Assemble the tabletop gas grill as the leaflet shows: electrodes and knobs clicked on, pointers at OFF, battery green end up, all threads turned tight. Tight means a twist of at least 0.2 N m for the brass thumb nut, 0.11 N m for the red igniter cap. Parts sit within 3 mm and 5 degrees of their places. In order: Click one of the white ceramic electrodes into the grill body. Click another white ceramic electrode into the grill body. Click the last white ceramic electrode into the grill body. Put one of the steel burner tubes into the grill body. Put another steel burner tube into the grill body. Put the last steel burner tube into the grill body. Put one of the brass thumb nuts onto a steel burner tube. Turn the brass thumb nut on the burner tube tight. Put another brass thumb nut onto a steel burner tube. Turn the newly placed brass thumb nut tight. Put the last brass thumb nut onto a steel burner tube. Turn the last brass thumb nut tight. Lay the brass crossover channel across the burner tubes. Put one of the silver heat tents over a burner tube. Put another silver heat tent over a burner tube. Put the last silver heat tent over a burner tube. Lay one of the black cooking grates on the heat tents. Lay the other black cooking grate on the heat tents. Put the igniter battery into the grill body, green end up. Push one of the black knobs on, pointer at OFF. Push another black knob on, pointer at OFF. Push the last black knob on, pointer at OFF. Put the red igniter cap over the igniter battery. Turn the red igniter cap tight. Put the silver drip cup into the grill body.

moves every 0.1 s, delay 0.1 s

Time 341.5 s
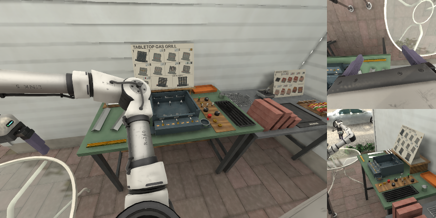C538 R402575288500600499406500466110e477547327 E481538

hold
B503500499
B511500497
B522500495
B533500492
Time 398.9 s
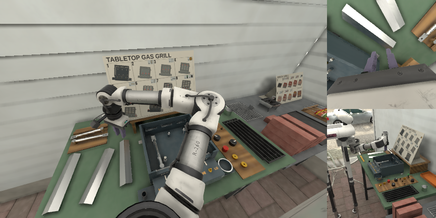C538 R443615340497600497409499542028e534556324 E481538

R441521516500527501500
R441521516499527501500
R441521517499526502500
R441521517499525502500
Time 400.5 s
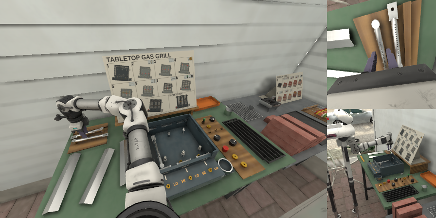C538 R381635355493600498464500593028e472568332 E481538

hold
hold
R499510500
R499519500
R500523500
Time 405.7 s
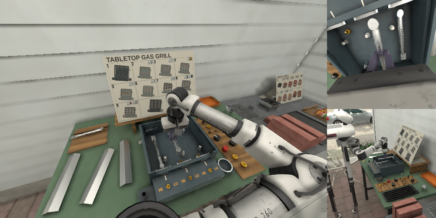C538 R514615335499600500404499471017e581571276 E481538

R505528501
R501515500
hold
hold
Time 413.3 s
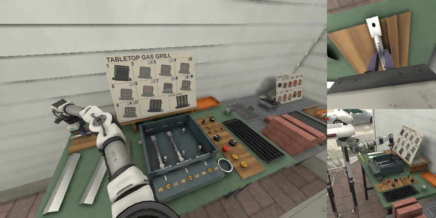C538 R371646365507600502464500593017e447579322 E481538

R502462499
R506452496500502500500
R514445492500504501500
R522445487500507501500
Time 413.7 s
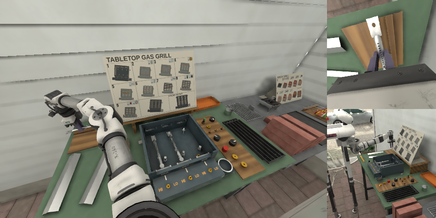C538 R373629364507600502466500594017e449571322 E481538

R533452480500510501500
R542463473500513500500e557463511
R550476469500516500500
R554487467500518501500e566480508
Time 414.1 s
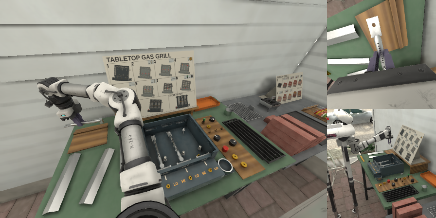C538 R388611355505600503481498598017e468556328 E481538

R557495469500518501500e567493507
R559498473499518501500e565497503
R561499477499519501500e564506501
R562499482499519501500e564506496
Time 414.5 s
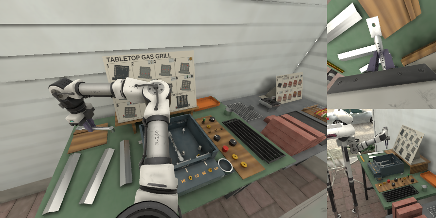C538 R412608343504600502507498600017e496550331 E481538

R563499488500519501500e564500488
R565499492500519500500
R565499495499519500500
R565499498499518501500
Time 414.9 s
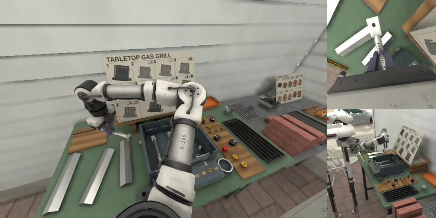C538 R438608339503600502533497594017e523550327 E481538

R565499501499518501500
R565499503500519501500
R565499505500519501500
R565499506500519500500
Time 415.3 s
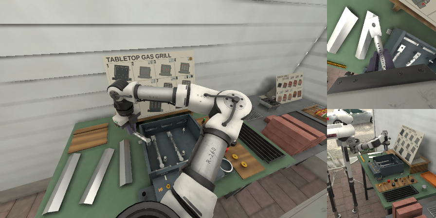C538 R465607340502600501557498582017e548550313 E481538

R564499507499518500500
R564499509499518500500
R564499509500518501500
R564500509500518500500
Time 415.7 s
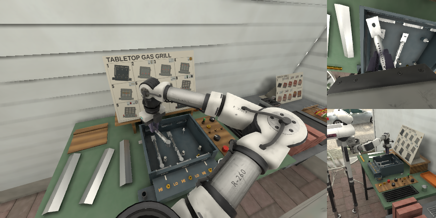C538 R492607344501600500577499564017e565552296 E481538

R563502509500518500500
R563506509499517500500
R562513509499514500500
R558521508500511500500
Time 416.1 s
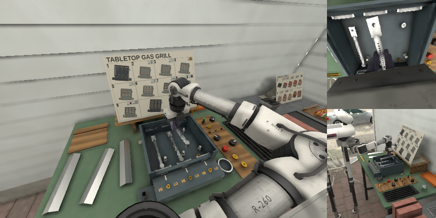C538 R519609348500600499590501543017e576555280 E481538

R548531507500508500500
R536538505500505500500
R520535503500503499500
R508527501
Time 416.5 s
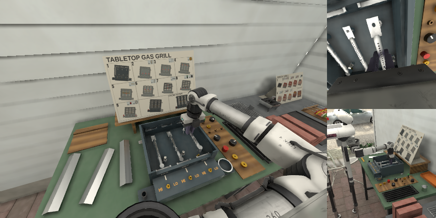C538 R537622351499600499594501533017e581562272 E481538

R501514500e502510501
R500505500
hold
hold
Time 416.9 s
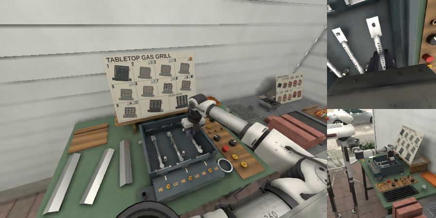C538 R538628351500600499595500532017e582567272 E481538

hold
R499504500499499500500
R498509501498499500500
R498512501
R499512501
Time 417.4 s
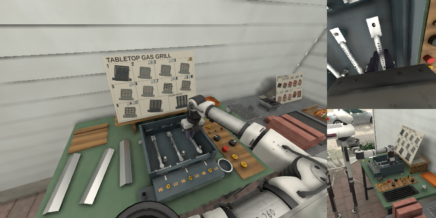C538 R538631351500600498594501533017e582568273 E481538

R500512500
R500511500
R500506500
hold
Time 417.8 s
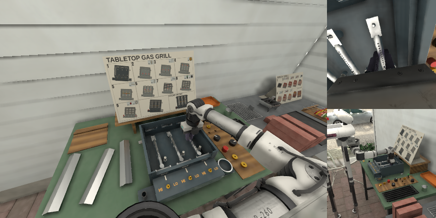C538 R538635351500600497594501533017e582570274 E481538

hold
R500501500500500500511
hold
hold
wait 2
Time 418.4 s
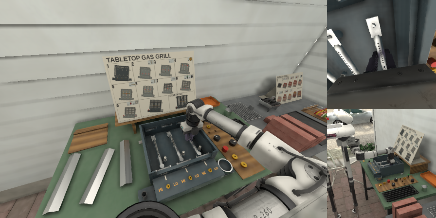C538 R538635351500600498594501533028e582570274 E481538

hold
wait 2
R500492500
R500483500
R500471500
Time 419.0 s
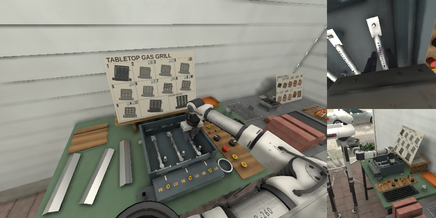C538 R538633351500600497594501533028e582570274 E481538

R500464500
R500460500
R500461500
R500469500
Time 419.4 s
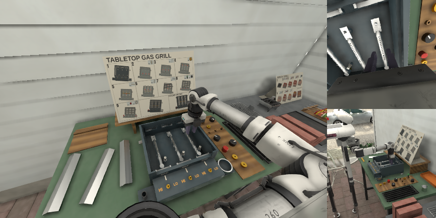C538 R538618351500600498594501533028e581563273 E481538

R500478500
R500489500
R499496500
hold
